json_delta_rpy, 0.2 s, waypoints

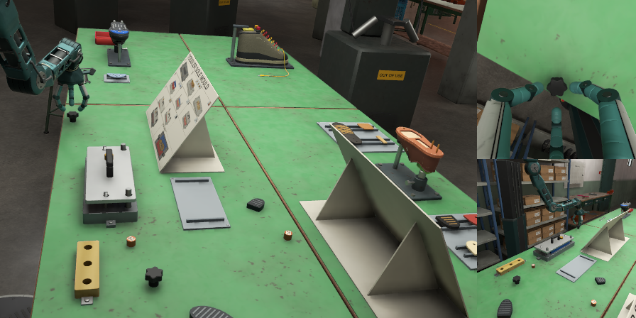R 431 336 63, 0 0 -100, -39 -92 0, 50, tips 0 -33 152, 29 17 152, -29 17 152. Base. Camera -257 -1307 746, 62 65 -44, 75 -65 11

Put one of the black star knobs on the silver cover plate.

{"arm": {"position": {"x": 1.9, "y": -0.4, "z": -10.4}, "thumb": {"thumb_x": 0.0, "thumb_y": -0.1, "thumb_z": 0.0}, "index": {"index_x": 0.3, "index_y": -0.3, "index_z": -0.1}, "middle": {"middle_x": 0.0, "middle_y": 0.1, "middle_z": -0.1}}}
